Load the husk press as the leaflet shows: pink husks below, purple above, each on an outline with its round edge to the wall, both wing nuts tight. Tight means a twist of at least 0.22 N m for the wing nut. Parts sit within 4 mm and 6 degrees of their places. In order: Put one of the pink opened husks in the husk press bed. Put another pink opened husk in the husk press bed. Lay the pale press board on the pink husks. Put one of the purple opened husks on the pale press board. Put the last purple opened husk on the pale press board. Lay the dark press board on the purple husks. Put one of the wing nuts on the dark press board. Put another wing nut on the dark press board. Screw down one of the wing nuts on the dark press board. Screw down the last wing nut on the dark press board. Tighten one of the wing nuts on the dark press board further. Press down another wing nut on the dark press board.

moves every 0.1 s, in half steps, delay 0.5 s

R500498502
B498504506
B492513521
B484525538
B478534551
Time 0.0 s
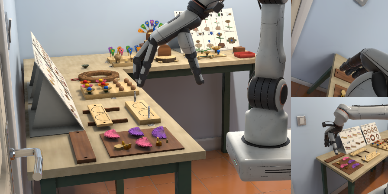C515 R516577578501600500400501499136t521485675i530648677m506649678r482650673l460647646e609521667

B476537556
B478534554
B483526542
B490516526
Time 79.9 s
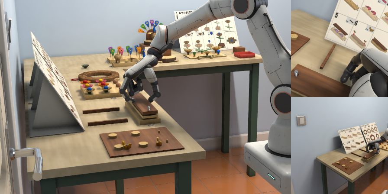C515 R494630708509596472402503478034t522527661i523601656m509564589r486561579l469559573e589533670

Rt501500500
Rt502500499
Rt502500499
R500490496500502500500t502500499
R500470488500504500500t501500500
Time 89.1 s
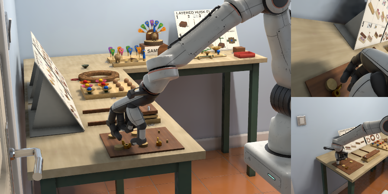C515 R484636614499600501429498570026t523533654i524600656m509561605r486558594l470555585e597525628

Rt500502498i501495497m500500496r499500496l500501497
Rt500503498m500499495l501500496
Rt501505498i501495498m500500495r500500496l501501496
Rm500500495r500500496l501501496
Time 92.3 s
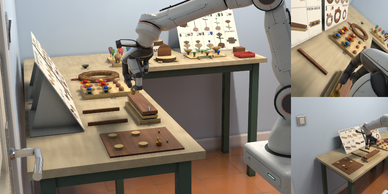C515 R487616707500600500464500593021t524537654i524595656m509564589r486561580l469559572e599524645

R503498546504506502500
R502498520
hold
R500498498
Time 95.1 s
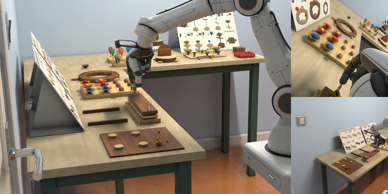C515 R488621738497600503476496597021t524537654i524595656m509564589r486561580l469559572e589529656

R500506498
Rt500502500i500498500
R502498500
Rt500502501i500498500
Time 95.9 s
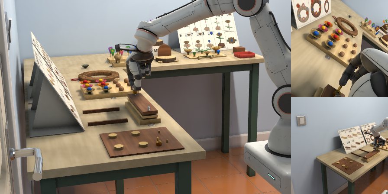C515 R487624738497600503476497597013t525542653i525590655m509564589r486561580l469559572e588529657

Rt499491503i499510502m500498512r500497510l501497509
Rt498488500i498512501l501497508
Rt499487500m500500509
Rt499488502m500500506r500500503l500500502
Rt500495502i500501500r500500503l500500502
Rt500502500r500500503l500500503
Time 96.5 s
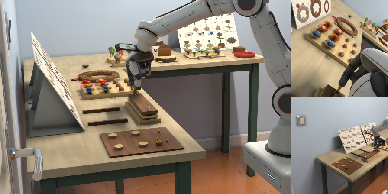C515 R487624738497600503476496597010t525544654i525589656m509563592r486560582l469559574e588529657

Rr500500503
Rl501499502
Rt500502500
hold
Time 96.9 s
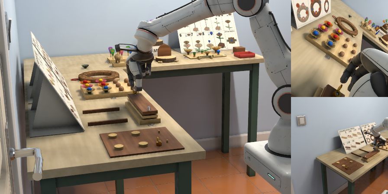C515 R487624738497600503476497597030t523529655i523599656m509562604r486558591l469556582e588529657

hold
R502486490
R506470478
R511464452
R515476424
R518488404500502500500
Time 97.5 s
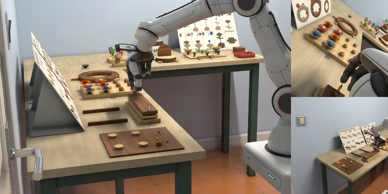C515 R487624738497600503476496597026t523533655i524599656m509562605r486558594l470555585e588529657

R520496402
R520500402498500498500
R520500400
R520500402498502498500
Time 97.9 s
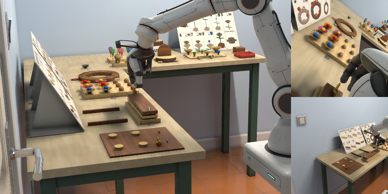C515 R489619733497600503477496597026t523533655i524600656m509562605r486558594l470555585e592527654

R520500400
R520500402
R520500400496500496500
R520500402
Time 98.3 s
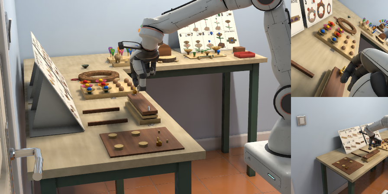C515 R492618712497600504477495597026t523533655i524600656m509562605r486558594l470555585e600524646

R520500404496502498500
R520500402
R520502402
R520500402
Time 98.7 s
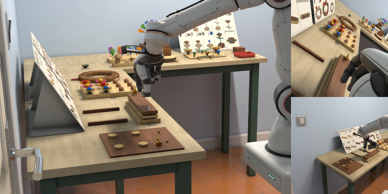C515 R497618690497600504478495598026t523533655i524600656m509562605r486558594l470555585e608522641

R518500402496500498500
R518500402
R520502402496502496500
R520504404
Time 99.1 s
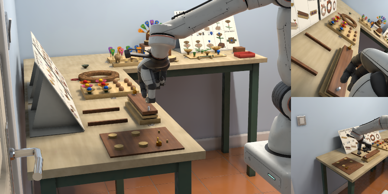C515 R500618671497600504480496598026t523533655i524600656m509562605r486558594l470555585e612521638

R518510404
R517524412496500498500
R515542424
R511544444496500498500
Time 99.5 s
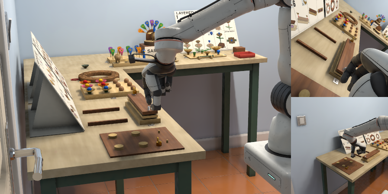C515 R504618650497600504480496598026t523533655i524600656m509562605r486558594l470555585e613521636

R507536466
R502522484
hold
hold
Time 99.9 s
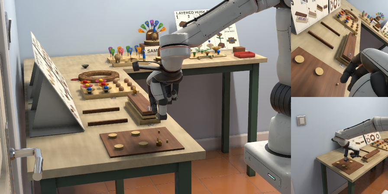C515 R509621626499600504481496598026t523533655i524600656m509562605r486558594l470555585e609522633

hold
hold
R502500502
R502500504
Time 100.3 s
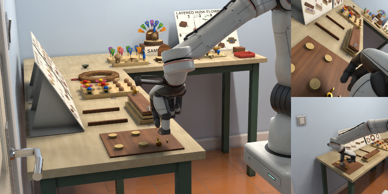C515 R511628618499600503482497598026t523533655i524600656m509562605r486558594l470555585e605523629

hold
hold
R500502502
R496518500500502500500
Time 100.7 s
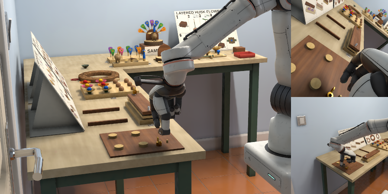C515 R510629618499600502481498598026t523533655i524600656m509562605r486558594l470555585e605523630

R492532500500504500500
R494534500500504500500
R498524500
R502512502
hold
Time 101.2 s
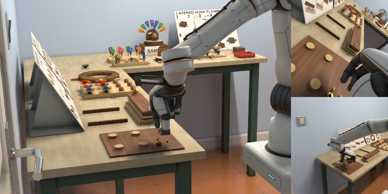C515 R510629618499600502481498598026t523533655i524600656m509562605r486558594l470555585e605523630

hold
R500498500t500504500i500497500
Rt501506500i501492500
Ri501495500
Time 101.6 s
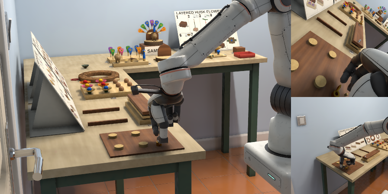C515 R509635618500600502484498599026t523533655i524600656m509562605r486558594l470555585e601524627

Rt501503500i501495500
Rt500500499i500498499r500500499l500500499
Rt500502499i500496498m500500496r500500496l500501497
Rt500503498i501495497l501501496
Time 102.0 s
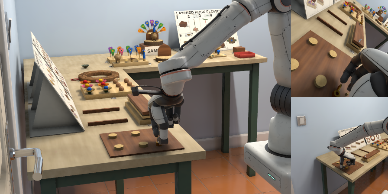C515 R509636618500600502484498599025t523534655i524599656m509562605r486558594l470555585e601524627

Rt500506498i501495498m500500495r500500496l501501496
Rm500500495r500500496l501501496
Rr500500496
Rm500500496r500501496l500501497
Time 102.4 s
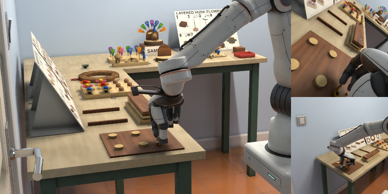C515 R509636618500600502484498599020t524537655i524595657m509562605r486558594l470555585e601524627

R502496502m500500496r500501496l500501497
R500474506
R500448512m500500496r499501496l500501497
R500426526500498500500
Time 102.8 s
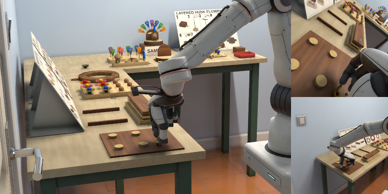C515 R509636618500600502484498599020t524536655i524594656m509562599r486557589l470557579e601524627

R497416542m500501497r500501497l500501497
R493432564500498500500
R491458584500496500500m500501498r500502498
R490482596
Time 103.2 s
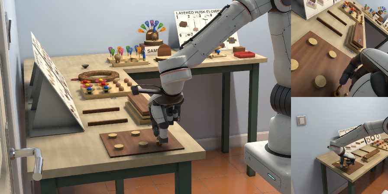C515 R509634618500600502484498599020t523536655i524594656m509562594r486558584l470558576e602524628

R490494604502498500500
R490500602
R488500602504498500500
R488500602504496500500
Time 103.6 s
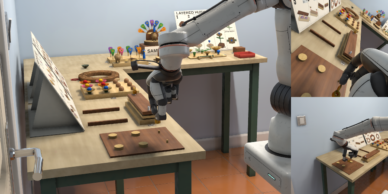C515 R508618627499600501482498598021t523536655i524594656m509563590r486559580l469559572e610522633

R490500600
R490500598502498502500
R490498590
R495498566504498502500
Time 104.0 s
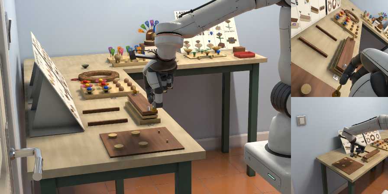C515 R506616649500600500480499598021t523536655i524594657m509564589r486561579l469559572e614521637

R497500542
R498502520
hold
hold
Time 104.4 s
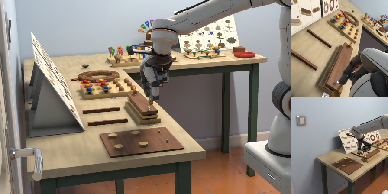C515 R503616671500600500477500597021t523536655i524594657m509564589r486561579l469559572e614521639

hold
R502510498502500502500
R502520498502500504500
R500522498502500506500
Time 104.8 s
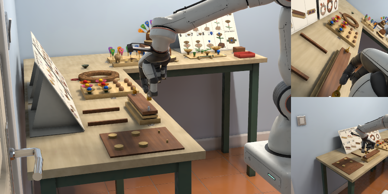C515 R502615681500600501476499597021t523536655i524594657m509564589r486561579l469559572e613521639

R500516500
R500508500
hold
hold
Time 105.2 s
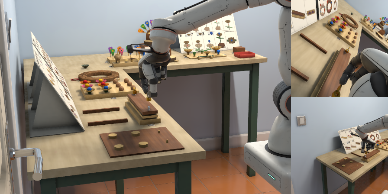C515 R502616681499600502476498597021t523536655i524594657m509564589r486561579l469559572e613521639

hold
R502500500
R502504500t502506499
R502506500
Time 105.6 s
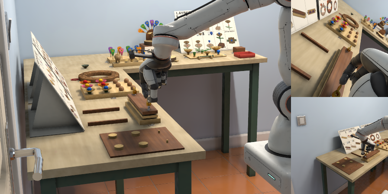C515 R502620681497600503476496597021t523536655i524594657m509564589r486561579l469559572e613521639

R500508500
R500508500
R502510500
R502508500
R502508500500500502500
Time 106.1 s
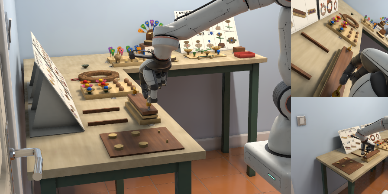C515 R502621681497600503476496597021t524536655i524594657m509564589r486561579l469559572e613521639

R500506500
R500496500500500500500
hold
hold
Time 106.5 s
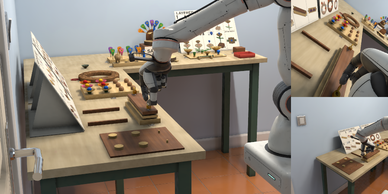C515 R502623681497600503476496597021t525537655i524594657m509564589r486561579l469559572e612521639

hold
hold
hold
R500496498t500503499i501496499
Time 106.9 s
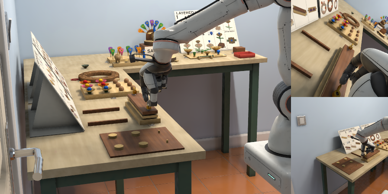C515 R502624681496600503476496597020t525538655i524595657m509564589r486561579l469559572e612521639

Rt500501500i500499500
Rt500499500i500501500
Rt500498500i500502500
Rt500497500i500503500
Rt499496500i499504500m500500502r500499501l500499501
Rm500499508r500499505l500498505
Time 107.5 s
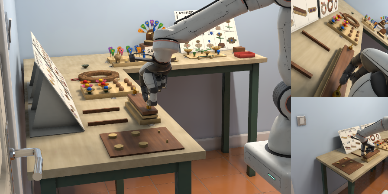C515 R502623681496600503476496597020t525538655i524595657m509564589r486561579l469559572e612521639

Rm500499508r500498505l501496506
Ri500500499m500500509r500498510l501498507
Rt500500499m500500508
Rm500499507r500499506l501500502
